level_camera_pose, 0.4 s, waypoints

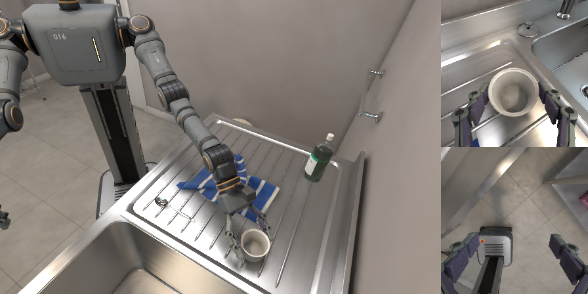R -540 540 278, 0 100 0, -96 0 -28, 106. L 111 562 273, 42 60 -68, -85 0 -52, 76. Camera 601, 3 67 75, 100 -5 0
R365635320500600500404500472106 L528641318542560432415500448076

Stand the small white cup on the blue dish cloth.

L528641318541560432415500448066
